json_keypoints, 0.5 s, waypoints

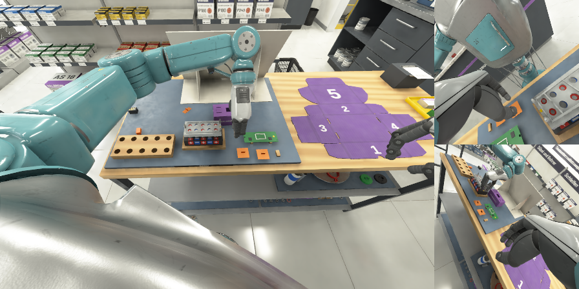R 444 -227 210, 0 0 -100, 57 82 0, 22, tips 15 28 124, 23 65 125, 6 65 125. L 436 129 111, 0 0 -100, 84 54 0, 9, tips 15 -30 124, 15 -64 126, 6 -44 74. Base. Camera 137 34 477, 50 27 -82, 47 -88 0
{"right": {"points": [443.6, -227.0, 329.9, 431.6, -244.2, 209.9, 455.6, -209.8, 209.9], "thumb": [15.3, 28.3, 124.3], "index": [23.5, 65.1, 125.4], "middle": [5.9, 65.3, 125.3]}, "left": {"points": [436.4, 128.9, 230.9, 448.2, 137.0, 110.9, 424.0, 121.4, 110.9], "thumb": [15.0, -30.0, 124.4], "index": [15.1, -64.1, 125.7], "middle": [6.2, -43.6, 73.9]}, "base": [0.0, 0.0, 0.000]}

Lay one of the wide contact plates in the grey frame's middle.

{"right": {"points": [443.4, -226.5, 330.5, 431.4, -243.8, 210.5, 455.3, -209.5, 210.4], "thumb": [15.5, 28.7, 124.3], "index": [24.4, 64.8, 125.4], "middle": [5.9, 64.5, 125.3]}, "left": {"points": [441.9, 75.7, 210.9, 450.7, 80.7, 90.9, 433.4, 70.7, 90.9], "thumb": [15.4, -33.8, 123.8], "index": [15.7, -58.7, 124.9], "middle": [6.3, -43.5, 75.0]}, "base": [0.1, -0.3, 0.000]}
